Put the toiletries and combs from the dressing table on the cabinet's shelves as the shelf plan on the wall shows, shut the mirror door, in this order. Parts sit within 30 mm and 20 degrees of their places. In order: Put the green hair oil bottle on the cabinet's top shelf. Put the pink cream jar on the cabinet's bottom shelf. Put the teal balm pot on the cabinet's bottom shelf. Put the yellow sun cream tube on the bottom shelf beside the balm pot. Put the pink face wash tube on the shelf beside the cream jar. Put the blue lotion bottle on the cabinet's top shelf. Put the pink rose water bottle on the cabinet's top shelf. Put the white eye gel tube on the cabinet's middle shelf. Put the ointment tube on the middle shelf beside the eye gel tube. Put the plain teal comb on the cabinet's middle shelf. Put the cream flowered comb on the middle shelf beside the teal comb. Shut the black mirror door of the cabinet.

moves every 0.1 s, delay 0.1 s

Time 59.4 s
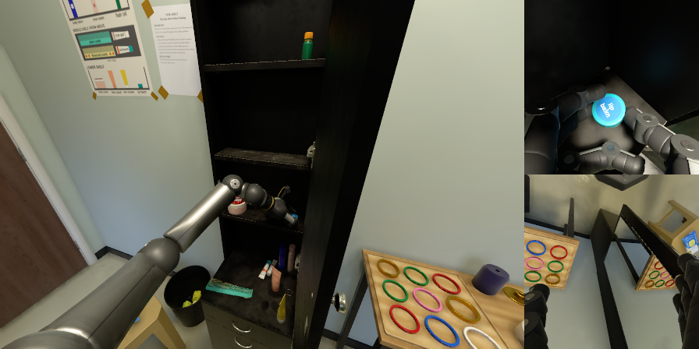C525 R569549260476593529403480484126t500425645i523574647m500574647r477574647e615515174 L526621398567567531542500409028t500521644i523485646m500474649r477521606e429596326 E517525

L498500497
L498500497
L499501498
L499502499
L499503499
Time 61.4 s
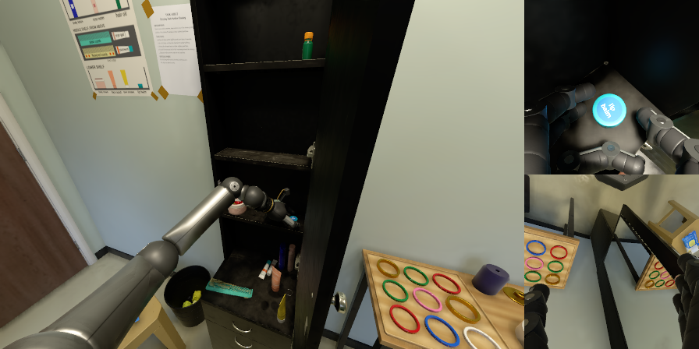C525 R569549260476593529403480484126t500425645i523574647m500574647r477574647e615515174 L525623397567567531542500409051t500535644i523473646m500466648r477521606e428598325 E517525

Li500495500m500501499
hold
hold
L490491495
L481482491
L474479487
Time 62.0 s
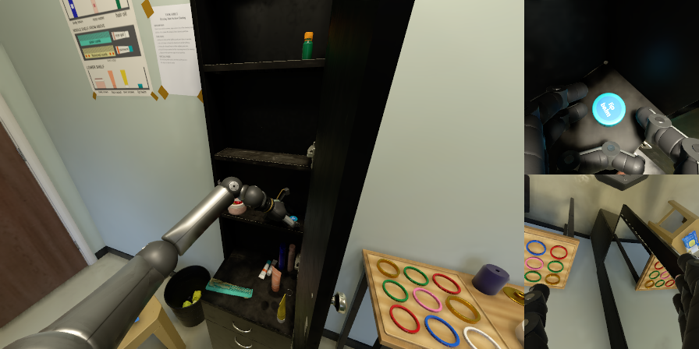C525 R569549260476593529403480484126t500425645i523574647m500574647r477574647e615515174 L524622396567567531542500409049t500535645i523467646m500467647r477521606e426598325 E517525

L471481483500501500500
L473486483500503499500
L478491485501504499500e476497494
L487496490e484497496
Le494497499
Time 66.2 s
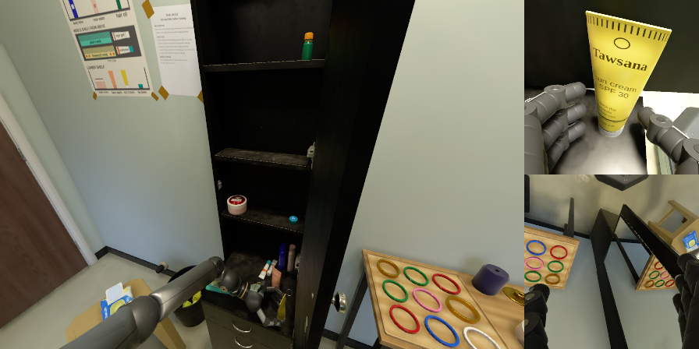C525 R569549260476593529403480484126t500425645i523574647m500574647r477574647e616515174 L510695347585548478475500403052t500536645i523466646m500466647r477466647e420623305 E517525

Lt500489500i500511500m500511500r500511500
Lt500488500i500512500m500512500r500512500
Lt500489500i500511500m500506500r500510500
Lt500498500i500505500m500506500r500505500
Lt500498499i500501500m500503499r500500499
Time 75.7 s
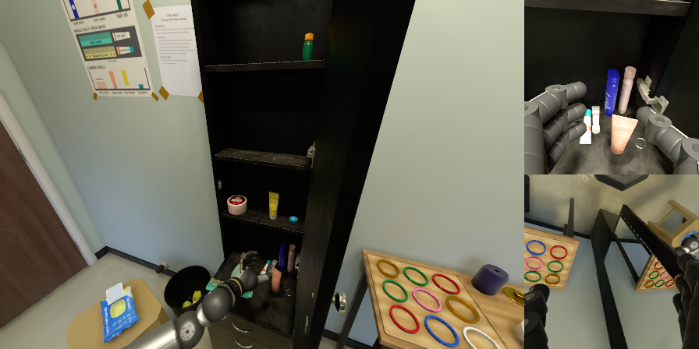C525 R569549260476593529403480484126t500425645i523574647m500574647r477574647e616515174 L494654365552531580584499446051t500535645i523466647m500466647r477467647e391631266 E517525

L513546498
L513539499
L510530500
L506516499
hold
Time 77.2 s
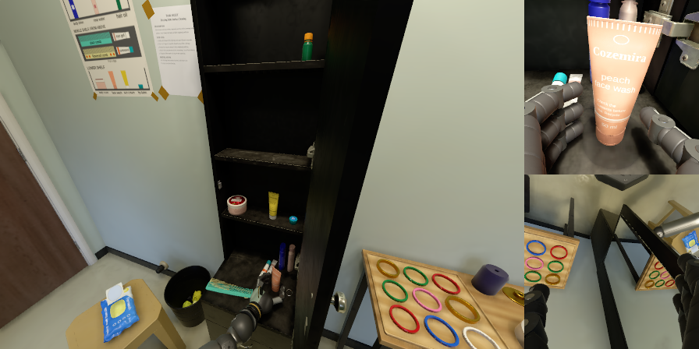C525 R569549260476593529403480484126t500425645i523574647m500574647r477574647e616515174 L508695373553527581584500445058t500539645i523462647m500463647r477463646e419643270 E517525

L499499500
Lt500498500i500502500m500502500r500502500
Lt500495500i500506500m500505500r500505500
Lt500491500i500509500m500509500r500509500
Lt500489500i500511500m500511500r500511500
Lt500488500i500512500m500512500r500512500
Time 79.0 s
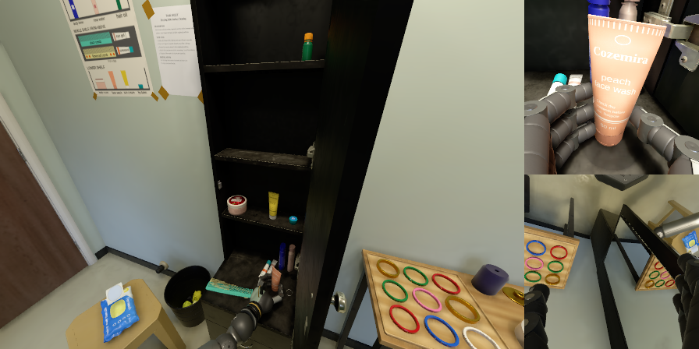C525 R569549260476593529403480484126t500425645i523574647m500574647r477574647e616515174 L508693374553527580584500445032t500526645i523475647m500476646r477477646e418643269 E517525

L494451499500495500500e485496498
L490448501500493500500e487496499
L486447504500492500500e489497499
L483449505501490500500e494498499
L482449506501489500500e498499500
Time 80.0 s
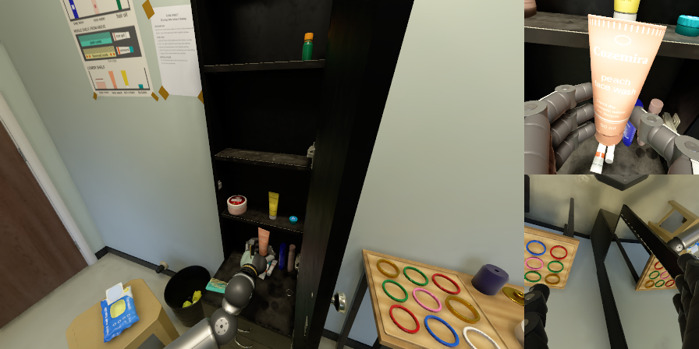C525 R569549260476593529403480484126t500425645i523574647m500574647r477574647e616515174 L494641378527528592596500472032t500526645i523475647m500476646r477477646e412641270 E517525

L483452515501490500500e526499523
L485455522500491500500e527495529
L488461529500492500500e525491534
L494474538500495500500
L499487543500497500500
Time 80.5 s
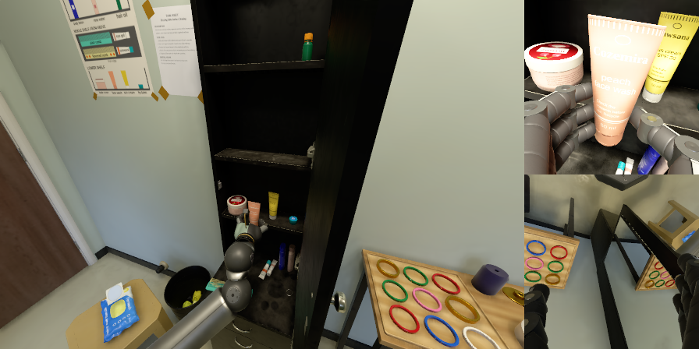C525 R569549260476593529403480484126t500425645i523574647m500574647r477574647e616515174 L486616389511527596599500489032t500526645i523475647m500476646r477477646e424639283 E517525

L502497540
L503503533
L502507524
L501510515
L500507507
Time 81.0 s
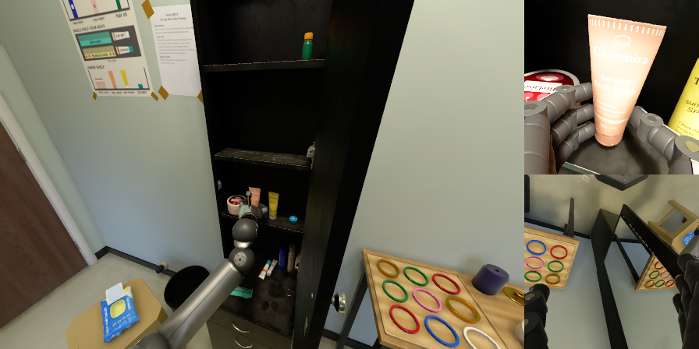C525 R569549260476593529403480484126t500425645i523574647m500574647r477574647e615515174 L486614408507528596600500492032t500526645i523475647m500476646r477477646e432636292 E517525

hold
hold
hold
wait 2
L499500498
L498500496
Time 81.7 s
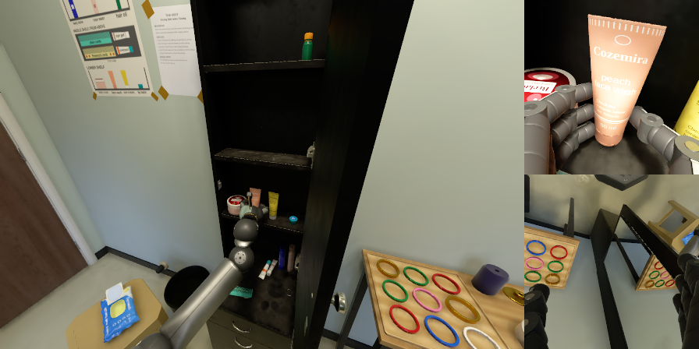C525 R569549260476593529403480484126t500425645i523574647m500574647r477574647e616515174 L486616410508527596600500492032t500526645i523475647m500476646r477477646e433636291 E517525

L498500495
L498500496
L499501498
L499502499e497499501
L499504499
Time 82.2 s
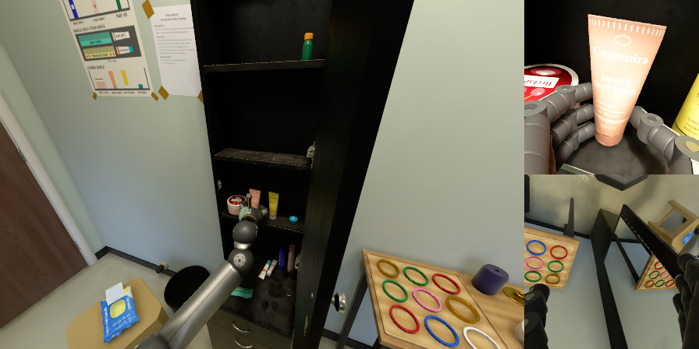C525 R569549260476593529403480484126t500425645i523574647m500574647r477574647e616515174 L486617409508527596600500492032t500526645i523475647m500476646r477477646e432637290 E517525

L499504499
L500505499
L499499499
hold
hold
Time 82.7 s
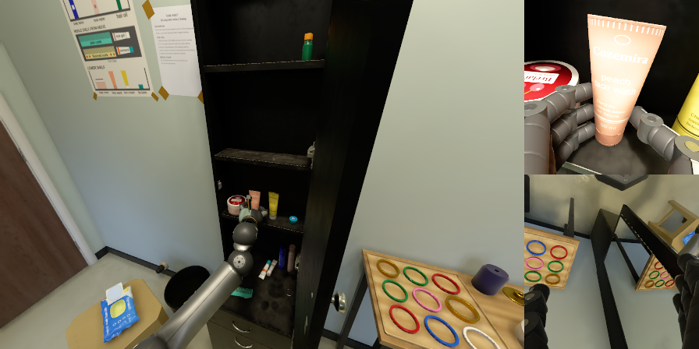C525 R569549260476593529403480484126t500425645i523574647m500574647r477574647e616515174 L486618409508527596600500492032t500526645i523475647m500476646r477477646e431637290 E517525

hold
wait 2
Lt500494499i500505499m500504499r500502500
L500499499t500498500i500501500m500501500r500501500
Lt500501500i500499500m500499500r500499500
hold
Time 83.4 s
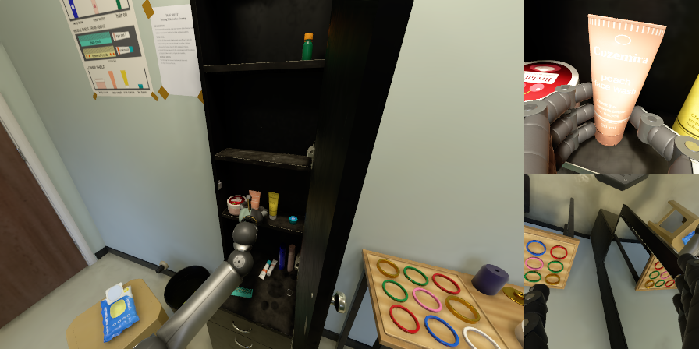C525 R569549260476593529403480484126t500425645i523574647m500574647r477574647e616515174 L486618409508527596600500492033t500527645i523475647m500476647r477477646e431637290 E517525

Lt500501500i500499500m500499500r500499500
Li500499500m500499500r500498500
Lt500503500i500497500m500497500r500496500
Lt500508500i500494500m500493500r500492500
Lt500507500m500493500r500492500
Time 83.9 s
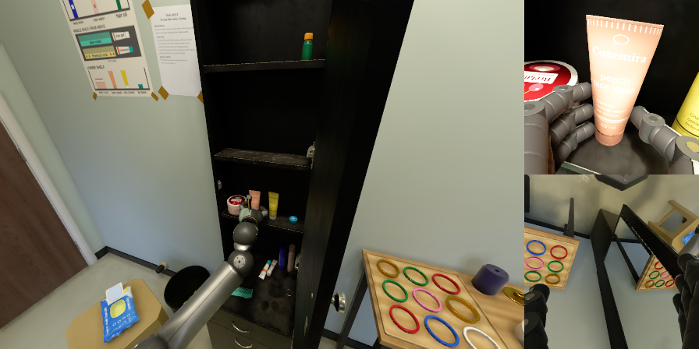C525 R569549260476593529403480484126t500425645i523574647m500574647r477574647e616515174 L486618409508527596600500492037t500528645i523472647m500474647r477475646e431637290 E517525

hold
hold
hold
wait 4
L499498497
L498494486
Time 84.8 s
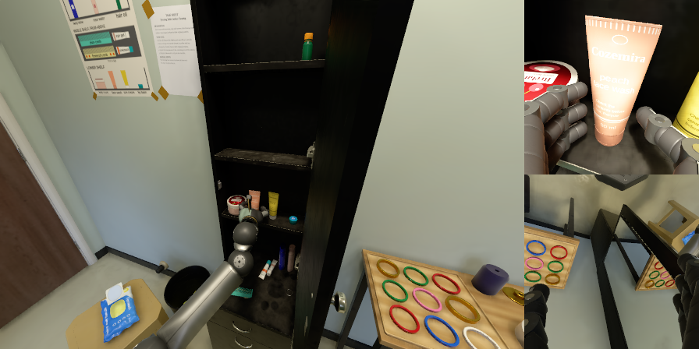C525 R569549260476593529403480484126t500425645i523574647m500574647r477574647e616515174 L486618409508527596600500492050t500535645i523467647m500467647r477467646e431637290 E517525

L496489474
L495487465e487503492
L494488462501501500500e484503490
L492493465502503500500e481504484
L492497473502503499500e480505482
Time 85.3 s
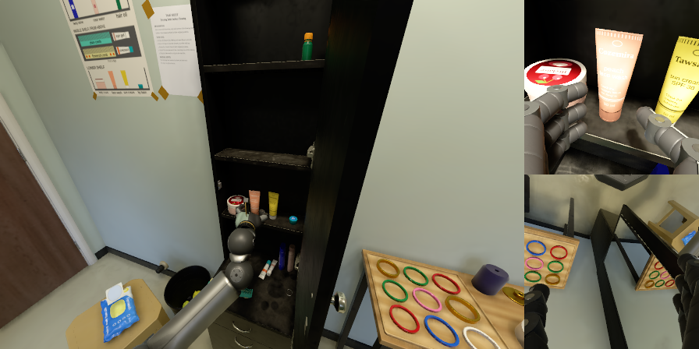C525 R569549260476593529403480484126t500425645i523574647m500574647r477574647e616515174 L485613395509527596600500491050t500535645i523467647m500467647r477467646e426638286 E517525

L495499485502502499500
L498499495
hold
hold
L497509490501503499500t500498500i500503500m500502500r500502501
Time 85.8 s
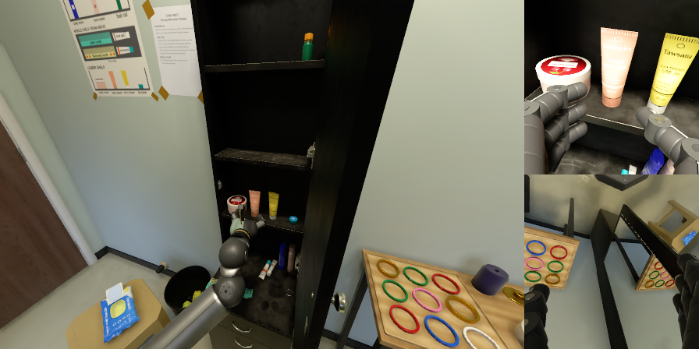C525 R569549260476593529403480484126t500425645i523574647m500574647r477574647e616515174 L483613388512524596599499487050t500535645i523467647m500467647r477467646e421639281 E517525

L496520481503506498500t500495500i500506500m500505500r500504501
L499532478506510498500r500505500
L506542480508513498500t500499500i500501500m500501500r500501500e458494469
L511550483508515498500t500495499i500503499m500503499r500503499e461490477
L514552486507517498500t500498500i500501500m500502500r500502500
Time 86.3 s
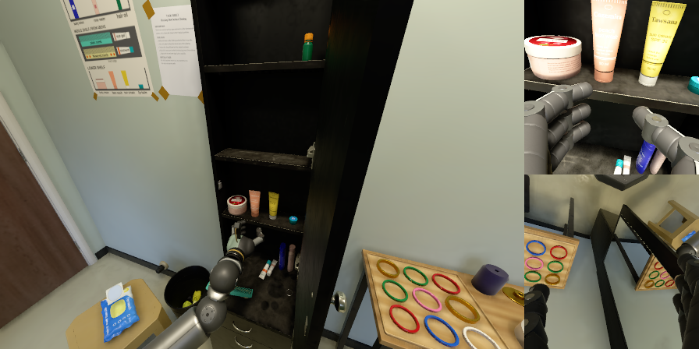C525 R569549260476593529403480484126t500425645i523574647m500574647r477574647e616515175 L484626380526517595597498474043t500531645i523472647m500471647r477471647e406639268 E517525

L514551487506518498500t500497500i500502500
L514551488505519499500t500495499i500503500m500503500r500503500
L515551490504519499500t500499500i500499500m500501500r500501500
L516551493502519499500t500501500i500499500
L517550497501517500500r500499500e508500518
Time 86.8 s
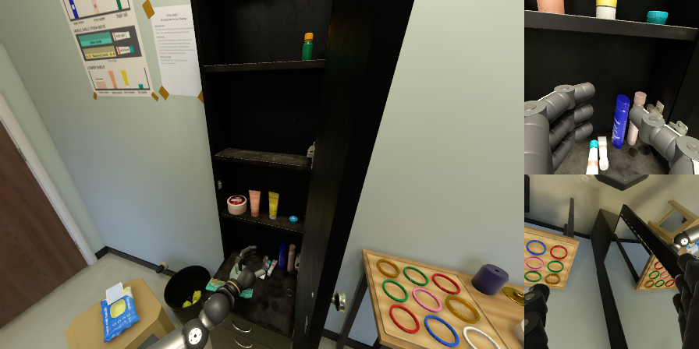C525 R569549260476593529403480484126t500425645i523574647m500574647r477574647e616515174 L492654373556507583583500444036t500527644i523474647m500473647r477473647e396635264 E517525

L518548504501515500500e517502523
L519543513500511500500e527505525
L518537521500508500500
L516527525
L512518525
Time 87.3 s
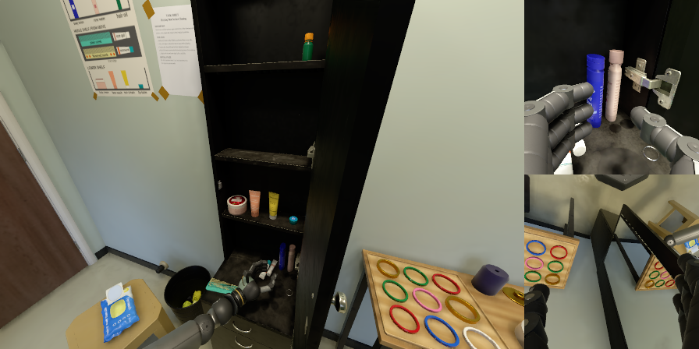C525 R569549260477593529403480484126t500425645i523574647m500574647r477574647e616515174 L502679377574505567567500426038t500529645i523473647m500473647r477473647e407637276 E517525

L506509515
hold
hold
L499499499500500500500
hold
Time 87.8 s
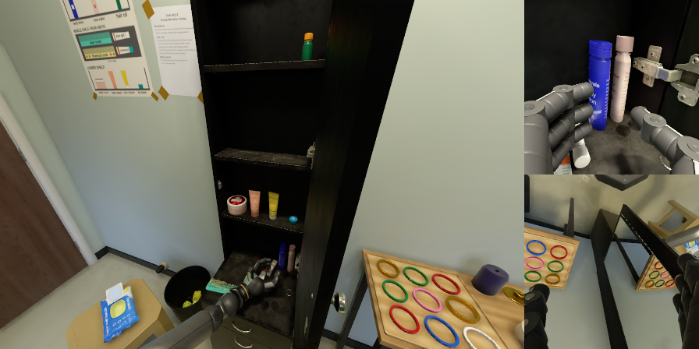C525 R569549260476593529403480484126t500425645i523574647m500574647r477574647e616515174 L506684384575505566566500425038t500529645i523473647m500473647r477473647e416638282 E517525

hold
L505501510
L511502521
L516503525
L516504525
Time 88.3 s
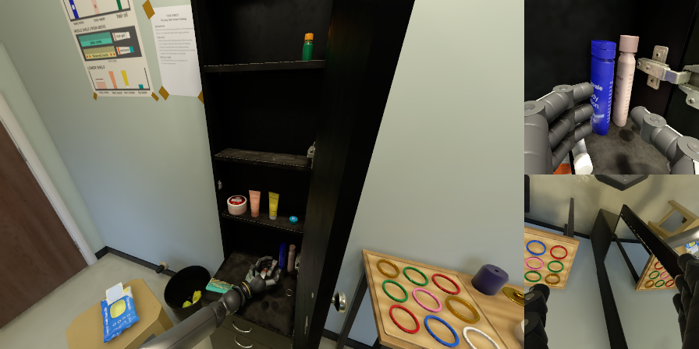C525 R569549260477593529403480484126t500425645i523574647m500574647r477574647e616515174 L508685389575505566566500425038t500529645i523473647m500473647r477473647e421638285 E517525

L514502522
L511501518
L508502513
L506501510
L504500505
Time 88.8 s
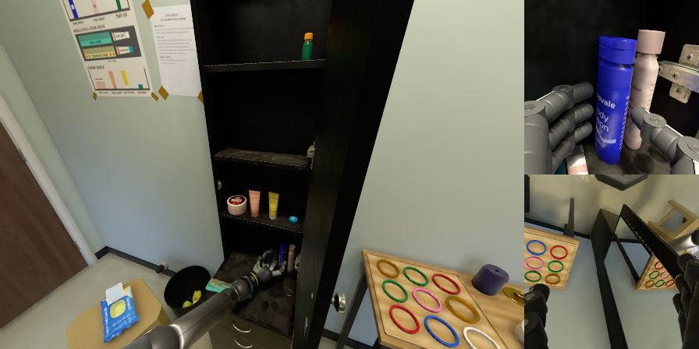C525 R569549260476593529403480484126t500425645i523574647m500574647r477574647e616515174 L515687400575505566566500425038t500529645i523473647m500473647r477473647e435634295 E517525

hold
hold
hold
Lt500499500i500502500m500502500r500502500
Lt500495500i500506500m500505500r500505500
Lt500492500i500509500m500508500r500509500
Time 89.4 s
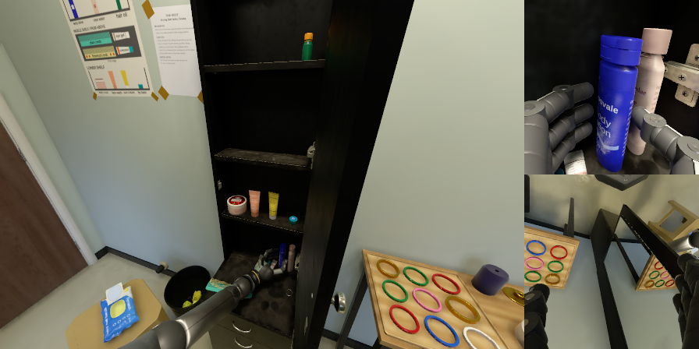C525 R569549260476593529403480484126t500425645i523574647m500574647r477574647e616515174 L516687401575505566566500425037t500529645i523474647m500474647r477473647e438633296 E517525

Lt500489500m500510500r500511500
Lt500496500i500506500m500505500r500505500
Lt500499500i500502500m500501500r500501500
Lt500495498i500504499m500502499r500502499
Lt500489496i500505498m500505498r500505498
Lt500486495i500507497m500507497r500506497
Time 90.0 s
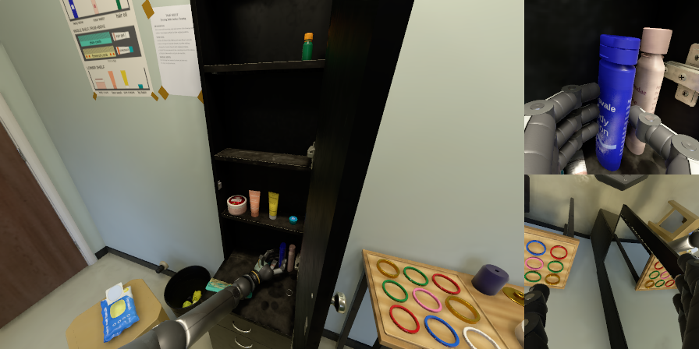C525 R569549260476593529403480484126t500425645i523574647m500574647r477574647e616515174 L516687401575505566566500425026t500524645i523480647m500480647r477480647e438633296 E517525

Lr500506498
Lt500487496i500508498m500507498r500507498
Li500508498
hold
L499498498
L496490492
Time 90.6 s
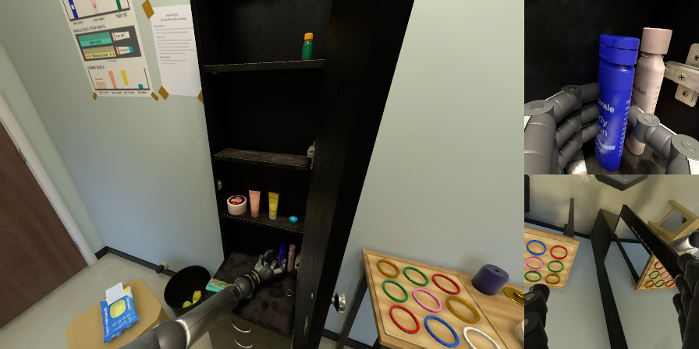C525 R569549260476593529403480484126t500425645i523574647m500574647r477574647e616515174 L516687401575505566566500425024t500523645i523480647m500480647r477481647e438633296 E517525

L491480484
L484475473e451507476
L480472463
L480466464500499499500
L481458470500497499500
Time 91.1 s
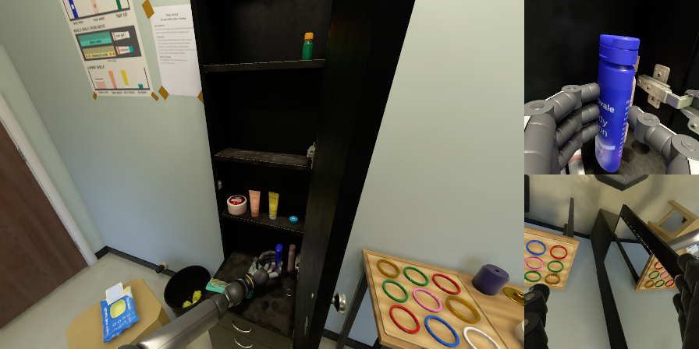C525 R569549260476593529403480484126t500425645i523574647m500574647r477574647e616515174 L509676388574506567567500426024t500523645i523480647m500481647r477481647e418636286 E517525

L483451481501496499500
L485447489501496499500e468489490
L487446495501496499500e474487497
L488446498501495500500e479488499
L489445501500495500500e483489501
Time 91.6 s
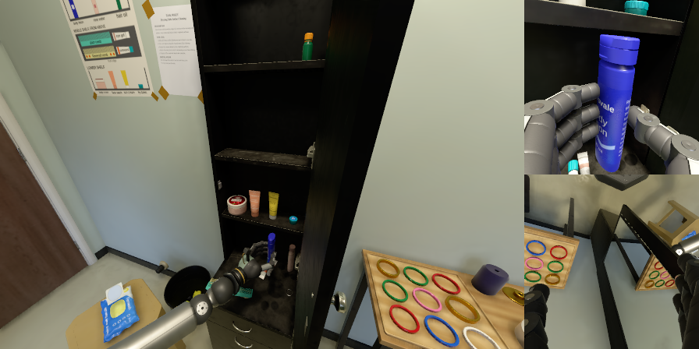C525 R569549260476593529403480484126t500425645i523574647m500574647r477574647e616515174 L501650381569506572573500431024t500523645i523480647m500481647r477481647e398632277 E517525

L489445502500495499500e486489504
L489445503501494499500e489490506
L489445503501493500500e492490507
L489444503500493500500e494491509
L489445503500492500500e496491512
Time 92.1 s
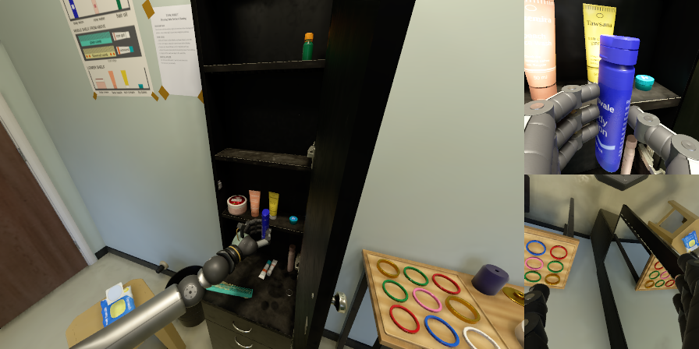C525 R569549260476593529403480484126t500425645i523574647m500574647r477574647e616515174 L495621382560506580580500440024t500523645i523480647m500481647r477481647e391626279 E517525

L490446502500492500500
L490445502500492500500
L489446503500491499500
L490445503501490499500e509492522
L490446502501490500500
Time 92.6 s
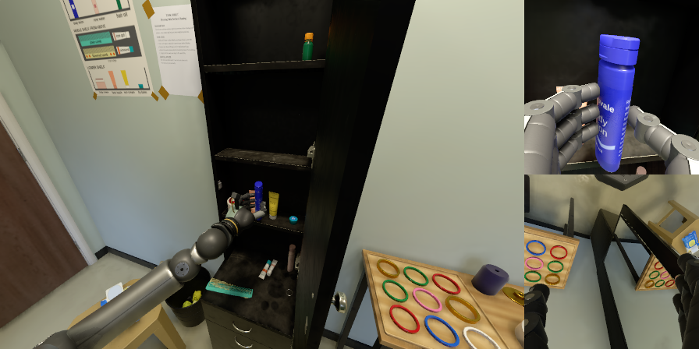C525 R569549260477593529403480484126t500425645i523574647m500574647r477574647e616515174 L489592385546506589589499454024t500523645i523480647m500481647r477481647e391622287 E517525

L490445502500490500500
L490446502500490500500
L491446502500489500500e529490533
L490445503500488500500e538491535
L490446503500488500500e543487534
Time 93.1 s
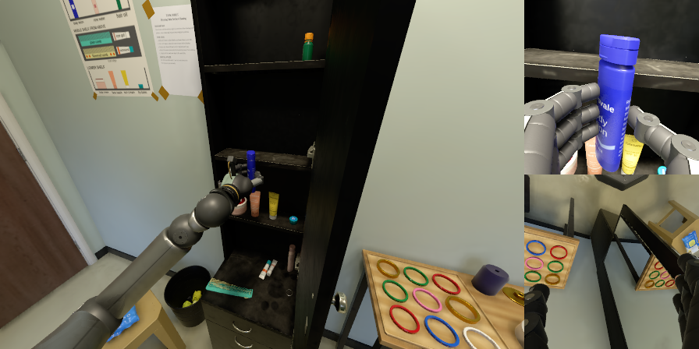C525 R569549260477593529403480484126t500425645i523574647m500574647r477574647e616515174 L484562386527505596596500473024t500523645i523480647m500480647r477481647e402617302 E517525

L490445502500488500500
L490444502500488500500
L490446502500487500500
L490446502500487500500e517449532
L489445503500487500500e517448527
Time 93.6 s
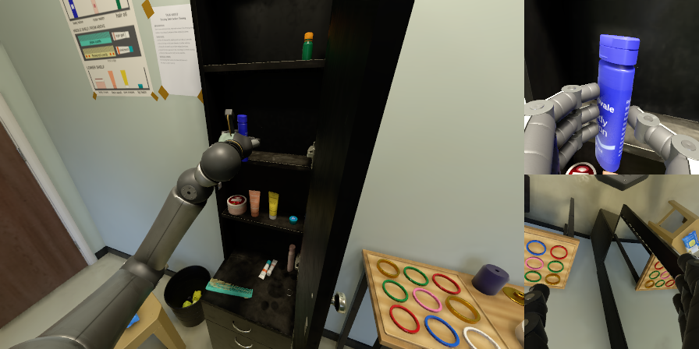C525 R569549260477593529403480484126t500425645i523574647m500574647r477574647e615515174 L478533389504506600600500496024t500523645i523480647m500480647r477481647e420603321 E517525

L491446503500487500500e516446523
L491445502501486500500e513443518
L490445502501487500500e512443514
L489445502500487500500
L489445503500487500500
